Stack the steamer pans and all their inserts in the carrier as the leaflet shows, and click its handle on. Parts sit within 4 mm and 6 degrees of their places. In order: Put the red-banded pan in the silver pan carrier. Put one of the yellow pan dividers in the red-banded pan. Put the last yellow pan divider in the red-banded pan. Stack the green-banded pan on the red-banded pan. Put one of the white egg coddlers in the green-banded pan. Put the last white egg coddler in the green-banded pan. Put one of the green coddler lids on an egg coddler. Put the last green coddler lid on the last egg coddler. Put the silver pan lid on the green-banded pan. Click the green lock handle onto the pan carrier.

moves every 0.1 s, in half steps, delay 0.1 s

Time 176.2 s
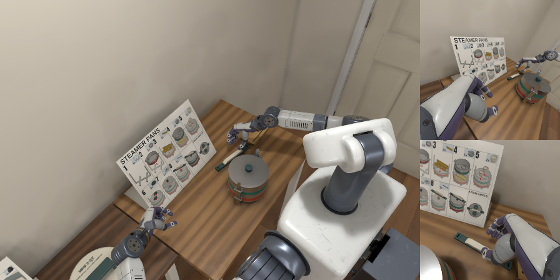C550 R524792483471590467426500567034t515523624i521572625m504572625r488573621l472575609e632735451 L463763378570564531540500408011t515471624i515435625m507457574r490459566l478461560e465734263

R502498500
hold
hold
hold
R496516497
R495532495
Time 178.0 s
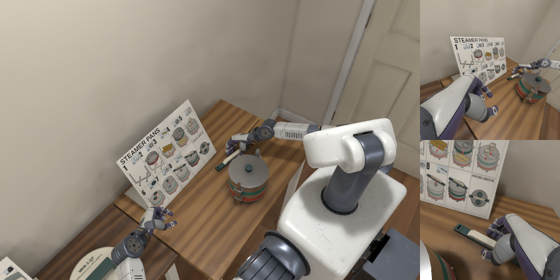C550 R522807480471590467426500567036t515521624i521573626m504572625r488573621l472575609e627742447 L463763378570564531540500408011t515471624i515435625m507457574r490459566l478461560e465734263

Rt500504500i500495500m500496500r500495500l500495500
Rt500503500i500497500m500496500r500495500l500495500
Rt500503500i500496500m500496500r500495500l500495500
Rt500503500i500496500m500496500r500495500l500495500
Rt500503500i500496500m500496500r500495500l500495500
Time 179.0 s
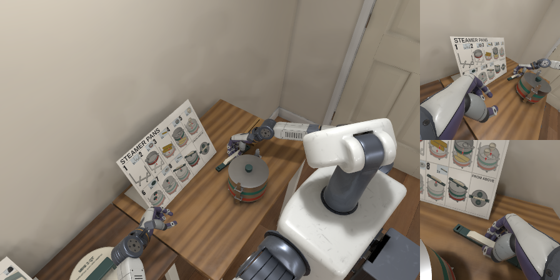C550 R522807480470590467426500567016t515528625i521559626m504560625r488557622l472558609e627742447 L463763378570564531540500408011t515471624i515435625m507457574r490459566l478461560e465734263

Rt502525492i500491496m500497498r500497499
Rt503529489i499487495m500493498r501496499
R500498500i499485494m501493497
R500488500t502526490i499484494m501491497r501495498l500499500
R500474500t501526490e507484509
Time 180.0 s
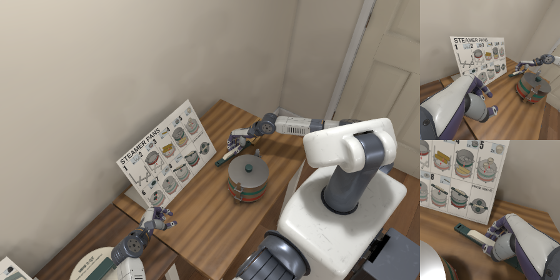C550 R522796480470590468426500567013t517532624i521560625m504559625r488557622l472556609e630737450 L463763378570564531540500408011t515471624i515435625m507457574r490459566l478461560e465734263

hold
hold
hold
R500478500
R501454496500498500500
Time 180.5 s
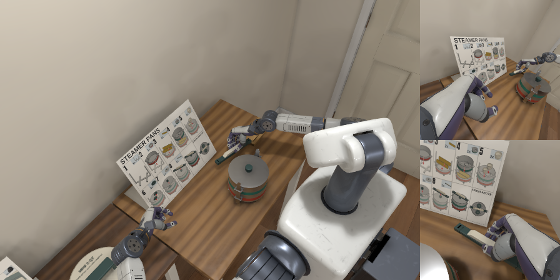C550 R522793480470590467426500567013t517532624i521560625m504559625r488557622l472556609e631736450 L463763378570564531540500408011t515471624i515435625m507457574r490459566l478461560e465734263

R505434485500494500500t499526490
R510426467500490500500
R515426450502486502500
R520436432501480504500
R523446423502478502500
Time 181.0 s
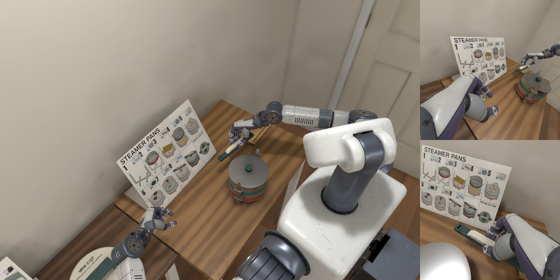C550 R525776472472590466420498560013t516532624i521560625m504559625r488557622l472556609e636730452 L463763378570564531540500408011t515471624i515435625m507457574r490459566l478461560e465734263

R526452419502476502500
R524456419501476504500
R524460419501476504500
R524466421501476504500
R520474428500478502500
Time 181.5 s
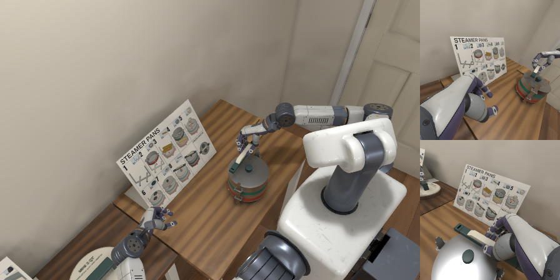C550 R532764450477590463409494542013t516532624i521560625m504559625r488557622l472556609e647722451 L463763378570564531540500408011t515471624i515435625m507457574r490459566l478461560e465734263

R514494452500484502500
R509512473500492502500
R504514489500496500500
hold
hold
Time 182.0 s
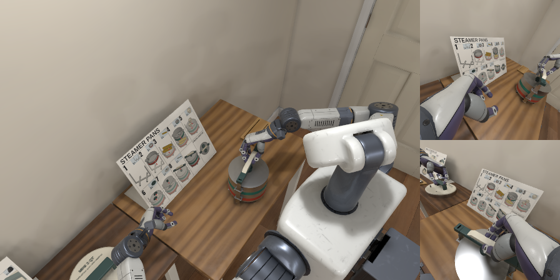C550 R535764441480590461406493532013t516532624i521560625m504559625r488557622l472556609e650719450 L463763379570564531540500408011t515471624i515435625m507457574r490459566l478461560e465734264

hold
hold
R498500500500502500500
R498504500
R500508500
R500510500
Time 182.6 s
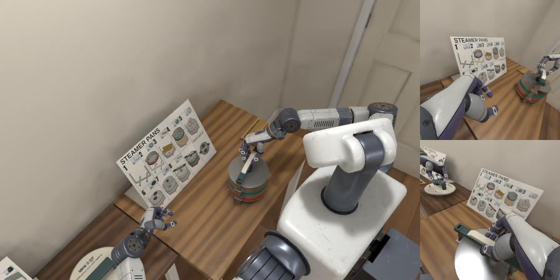C550 R535765441480590461406493533013t516532624i521560625m504559625r488557622l472556609e650720450 L463763378570564531540500408011t515471624i515435625m507457574r490459566l478461560e465734263

R500510498
R500510498
R500500500
Rt498526490m501492496
hold
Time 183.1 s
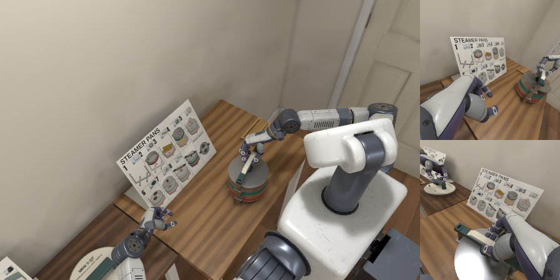C550 R535765441480590461406493533013t516532624i521560625m504559625r488557622l472556609e650720450 L463763378570564531540500408011t515471624i515435625m507457574r490459566l478461560e465734263

hold
hold
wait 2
R502500502
R502502502
R502502502
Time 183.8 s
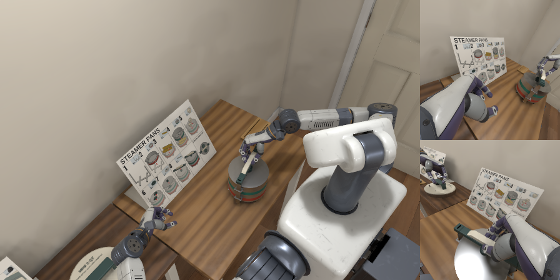C550 R535765441480590461406493533013t516532624i521560625m505559625r488557622l472556609e650720450 L463763378570564531540500408011t515471624i515435625m507457574r490459566l478461560e465734263

R502502502
hold
R500502500
R498502498
R497502495
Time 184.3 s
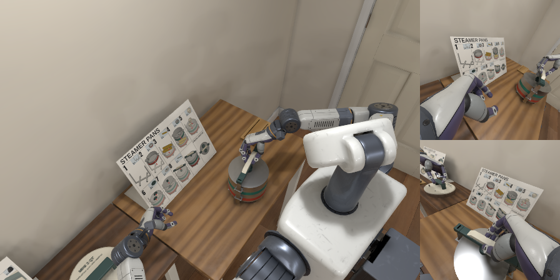C550 R535765441480590461406493533013t516532624i521560625m505559625r488557622l472556609e650720450 L463763378570564531540500408011t515471624i515435625m507457574r490459566l478461560e465734263

R497500493
R497500493
R497502495
hold
R502500502
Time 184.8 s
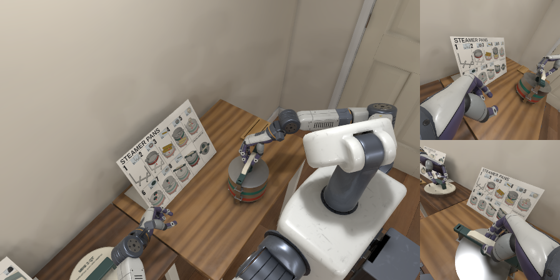C550 R534765440480590461406493533013t515531624i521560625m505559625r488557622l472556609e650720450 L463763379570564531540500408011t515471624i515435625m507457574r490459566l478461560e465734264

R502500502
R502502502
hold
hold
hold
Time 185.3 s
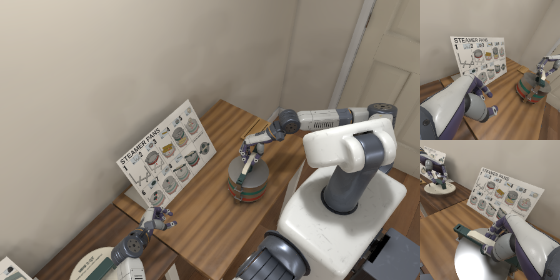C550 R535766440480590461406493533013t516531624i521560625m505559625r488557622l472556609e650720450 L463763378570564531540500408011t515471624i515435625m507457574r490459566l478461560e465734263

R500502500
R500504500
R500506500
R500508500
R500508500
R500508500
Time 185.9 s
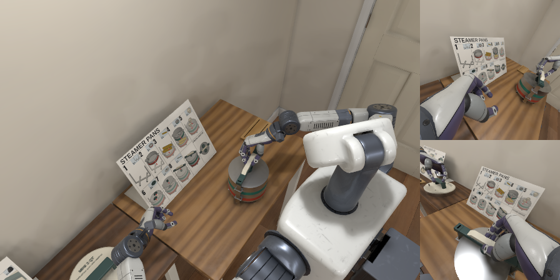C550 R535767440480590461406493533013t516531624i521560625m505559625r488557622l472556609e650721450 L463763378570564531540500408011t515471624i515435625m507457574r490459566l478461560e465734264

R500506500
hold
hold
R500504500
R500510500
R502514500
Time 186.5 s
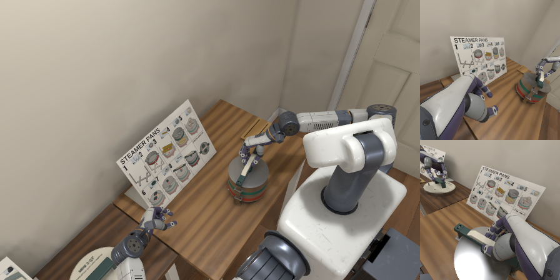C550 R535768440480590461406493533013t516531624i521560625m505559624r488557622l472556609e650721449 L463763378570564531540500408011t515471624i515435625m507457574r490459566l478461560e465734264

R502518500500500500500
R500522500
R500526500
R502528500t502527489m499494498r500497499
R502530500
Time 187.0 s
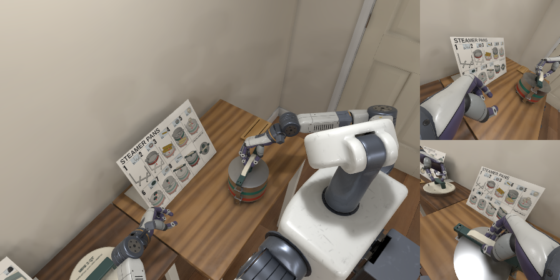C550 R535769440478590462406491533013t517531624i521560625m505559624r488557621l472556609e650721449 L463763378570564531540500408011t515471624i515435625m507457574r490459566l478461560e465734264

hold
hold
R500518500
R500508500
R500502500
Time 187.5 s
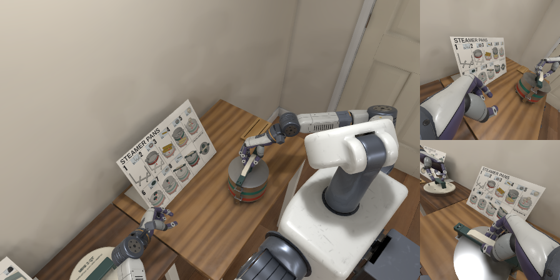C550 R535769440479590461406492533013t518532624i521560625m504560625r488557622l472556609e650721449 L463763378570564531540500408011t515471624i515435625m507457574r490459566l478461560e465734264

R500498500
R500496500
R500496500
R500496500
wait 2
Rt501514496i499492498m500496499r500498499
R500500500t500501500i500499500m500499500r500499500
Rt500498500i500502500m500502500r500502500l500502500
Rt500497500i500504500m500504500r500505500l500505500
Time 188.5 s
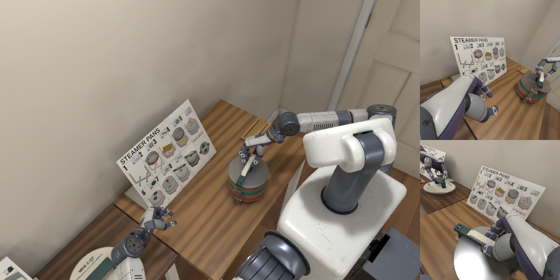C550 R535769440479590461406493533015t517531624i521561626m503560626r487558622l472556609e650721449 L463763378570564531540500408011t515471624i515435625m507457574r490459566l478461560e465734263

Rt500491499i500511499m500511499r500511500l500513500
Rt499479500i500522500m500518500r500523500l500524501
Rt499470500i500530499m500528500r501528500l499531498
R500498500t499468499i500532498m501534500r501530501l500528495
R500482500i500521498r500524499l501518494
